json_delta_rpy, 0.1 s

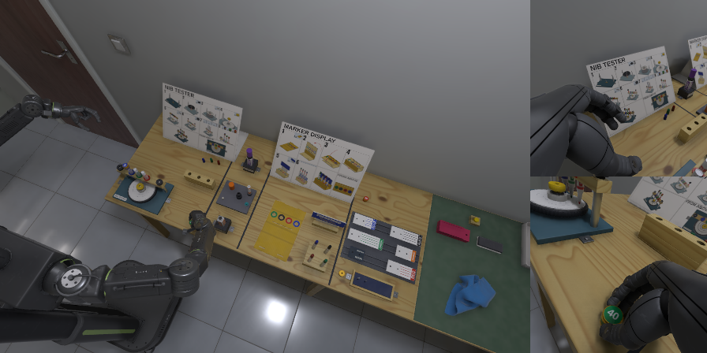R 452 -303 16, -21 37 -91, 87 49 -1, 18, tips 13 22 105, 20 53 106, 5 53 105, -8 34 52, -17 33 47. L 611 155 350, -17 -62 -76, -97 26 0, 41, tips 13 -13 105, 20 -66 106, 5 -66 105, -9 -34 55, -18 -32 50. Base. Camera 165 -775 1382, 41 16 -90, 36 -93 0

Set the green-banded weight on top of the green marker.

{"right": {"position": {"x": 1.3, "y": 1.7, "z": 10.5}, "grip": 0.04, "thumb": {"thumb_x": -0.4, "thumb_y": -1.3, "thumb_z": 0.2}, "little": {"little_x": -0.2, "little_y": 0.5, "little_z": -1.5}}, "left": {"position": {"x": 0.2, "y": -0.4, "z": -0.1}}}
